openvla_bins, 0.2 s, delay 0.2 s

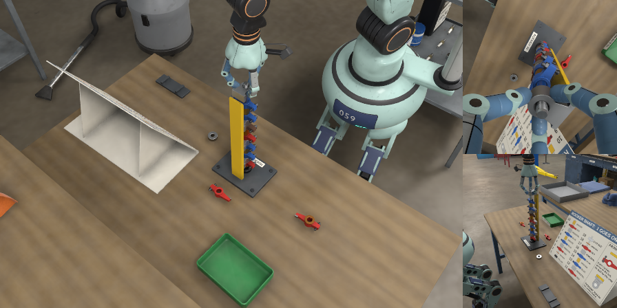R 36 -165 1133, 2 60 80, -64 63 -45, 24, tips 0 -18 145, 19 10 146, -18 10 146. Base. Camera 1171, -2 -59 -80

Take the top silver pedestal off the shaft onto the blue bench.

127 120 118 128 128 128 17 128 128 128 128 128 128 128 129 128 128 128 128
